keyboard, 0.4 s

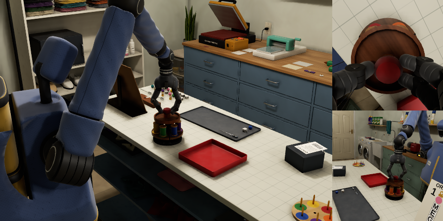R -9 739 1795, 0 100 -1, 100 0 3, 34, tips 0 -30 176, 15 26 177, -15 27 178. Camera 899, -1 38 92, 100 2 0

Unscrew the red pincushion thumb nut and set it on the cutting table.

> d1 s1 z9 thumb 0 -9 2 index 0 8 1 middle 0 8 1
